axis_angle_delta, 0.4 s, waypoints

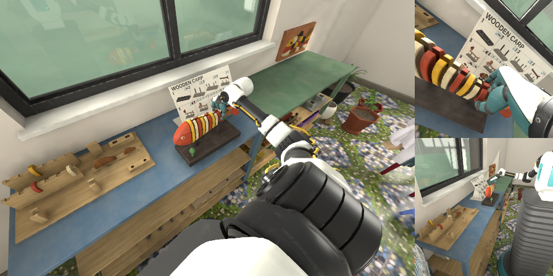R 481 -537 180, -1 6 -100, 100 -10 -1, 26, tips 14 17 125, 15 72 125, 6 45 63, -10 43 56, -22 42 51. Base. Head -43 49. Camera 49 -60 740, 48 -44 -76, -68 -73 0

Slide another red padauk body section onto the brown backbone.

position: 0.0 0.4 -0.2; rotation: -0.01 -0.91 0.41 0.1; gripper: 1.1; thumb: 0.1 1.1 -0.1; index: 0.1 -1.2 -0.2; middle: 0.0 0.0 0.0; ring: 0.0 0.0 0.0; little: 0.0 0.0 0.0
base: 0.0 0.0 0.0
